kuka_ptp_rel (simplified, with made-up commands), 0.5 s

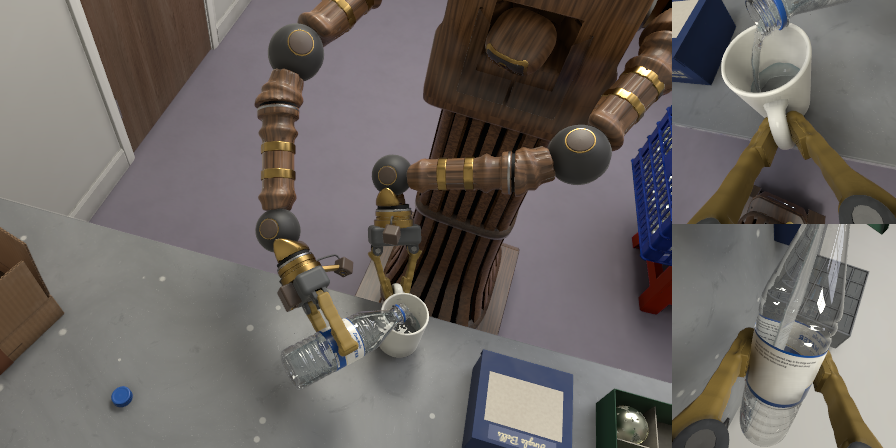R joints 77 25 64 50 33 -30 -38, 693 -111 125, 57 77 -31, 14 28 95, 56. L joints 67 -14 75 61 29 91 116, 526 -67 59, 65 35 -67, 48 -88 0, 6. Torso joints 423. Camera 1031 -15 888, -58 -20 -79, -39 92 5

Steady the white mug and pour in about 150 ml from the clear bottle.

R: PTP_REL {A1 -0.67, A2 -0.36, A3 -0.24, A4 -1.14, A5 0.72, A6 -0.95, A7 2.02}
R: GRIP(54.1)
L: GRIP(4.6)
